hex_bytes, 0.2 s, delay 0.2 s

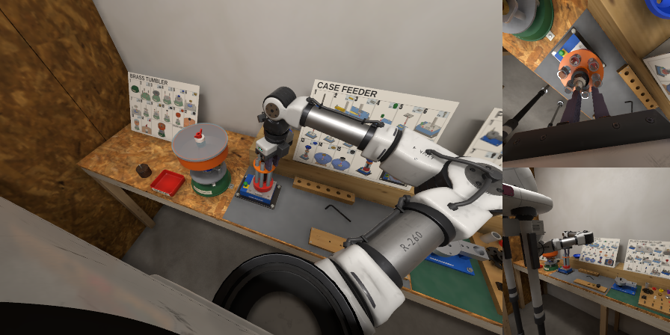R 69 463 401, 0 100 0, 78 0 63, 21. Base. Camera 662, 0 77 64, 100 0 0

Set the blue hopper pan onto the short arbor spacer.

81C84E6957FF802875AEA800800800
